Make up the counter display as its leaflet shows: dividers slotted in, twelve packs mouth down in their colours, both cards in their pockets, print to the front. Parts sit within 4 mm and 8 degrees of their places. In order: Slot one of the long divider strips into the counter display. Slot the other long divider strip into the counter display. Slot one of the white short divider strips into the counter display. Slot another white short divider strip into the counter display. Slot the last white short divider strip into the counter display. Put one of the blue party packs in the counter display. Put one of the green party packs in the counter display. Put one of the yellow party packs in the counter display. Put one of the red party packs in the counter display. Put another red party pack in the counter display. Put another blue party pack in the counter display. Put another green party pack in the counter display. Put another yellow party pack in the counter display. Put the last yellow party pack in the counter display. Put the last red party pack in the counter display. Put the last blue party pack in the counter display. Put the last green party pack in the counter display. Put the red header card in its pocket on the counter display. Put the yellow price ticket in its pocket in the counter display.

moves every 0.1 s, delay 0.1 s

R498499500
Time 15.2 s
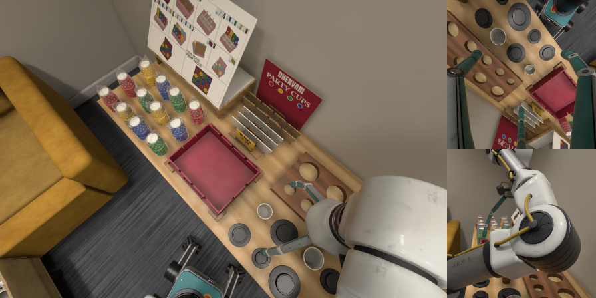C568 R546625254500600500412500548175t500404700i583548700m417548700e602594196 E529569

hold
R499500500
hold
Re502501497
Re502499497
hold
Re502498496
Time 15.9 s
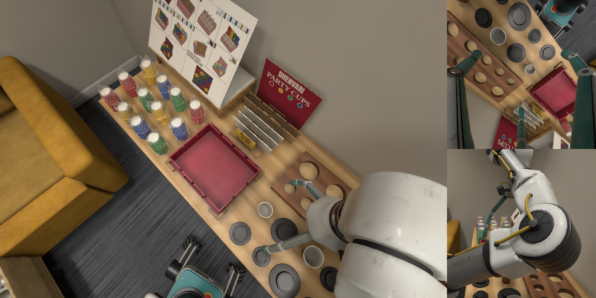C568 R548627256500600500412500548175t500404700i583548700m417548700e604596198 E529569

Re502497495
hold
Re501494493
Re501494493
Re501492492
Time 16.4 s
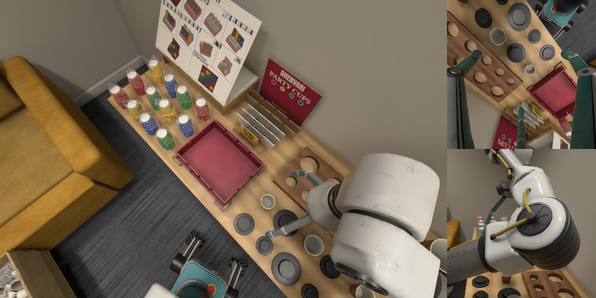C568 R551634263500600500412500548175t500404700i583548700m417548700e607600203 E529569

R498499499e501493492
Re501493492
Re501493492
R499500500e501491491
Re500488490
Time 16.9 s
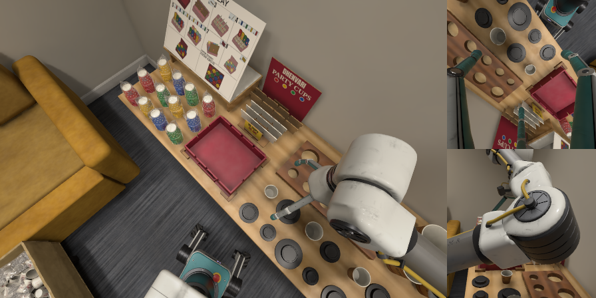C568 R557644274500600500412500548175t500404700i583548700m417548700e612605210 E529569

Re500488490
Re500488491
Re500488491
Re499486490
Re500488491
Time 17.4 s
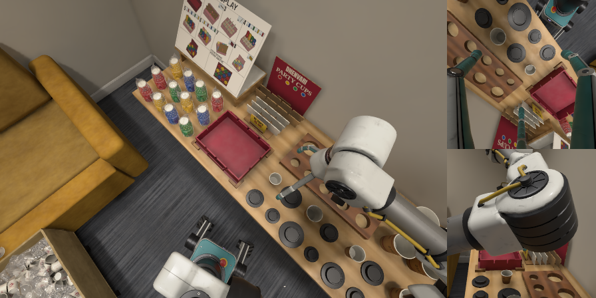C568 R565658289500600500412500548175t500404700i583548700m417548700e620613222 E529569

Re500488491
Re499486491
Re499487492
Re500489493
Re500488493
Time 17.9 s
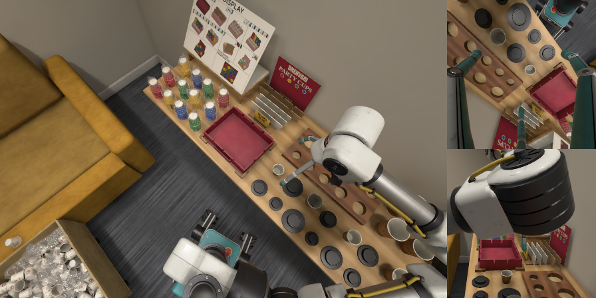C568 R572669301500600500412500548175t500404700i583548700m417548700e626618231 E529569

Re499486493
Re499485492
Re500488494
Re500487494
Re500486494
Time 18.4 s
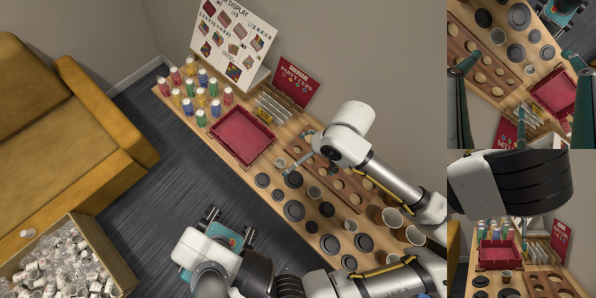C568 R578681312500600500412500548175t500404700i583548700m417548700e631623239 E529569

R498498499e499484494
Re500485494
Re500485494
Re500485495
Re500484495
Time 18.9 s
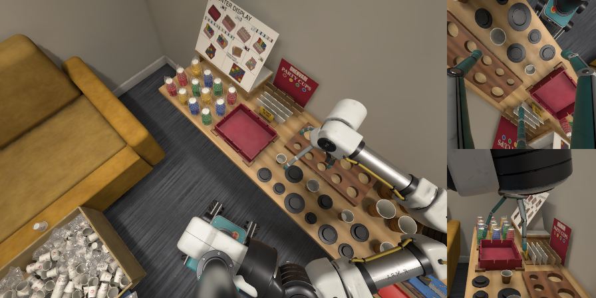C568 R583693322500600500412500548175t500404700i583548700m417548700e635629247 E529569

Re500484496
Re500485496
Re500486497
Re500486497
Re501487497
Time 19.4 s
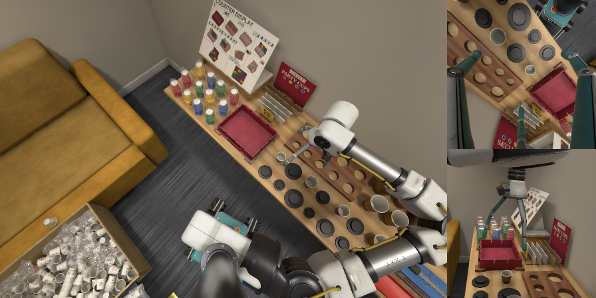C568 R587706329500600500412500548175t500404700i583548700m417548700e639633253 E529569

Re501487497
Re501486498
Re501485498
R498498499e501485498
Re501487498
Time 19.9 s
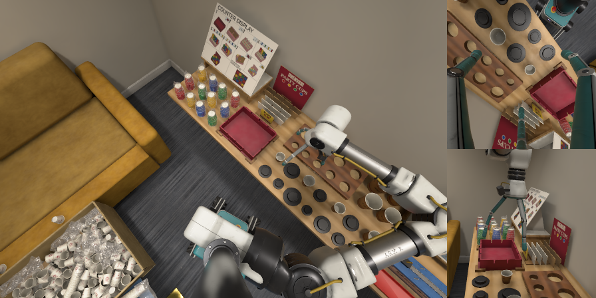C568 R589717332500600500412500548175t500404700i583548700m417548700e640638257 E529569

Re501489498
Re501491498
Re501491498
Re501491498
Re500491500
